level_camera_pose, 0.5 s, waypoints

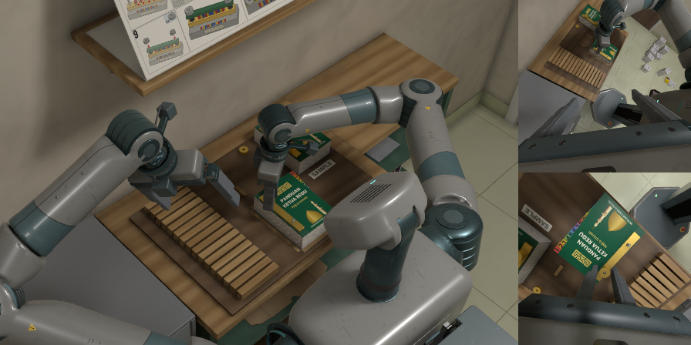R 92 1428 1203, 0 100 1, -24 1 -97, 32. L -61 1094 913, 37 89 26, 93 -33 -18, 128. Base. Camera 1512, 3 74 67, 100 -5 0
R523857551500600501476501403032 L485773478537589526593467482128 B500500500

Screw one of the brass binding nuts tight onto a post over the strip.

R523857551500600500457501410000
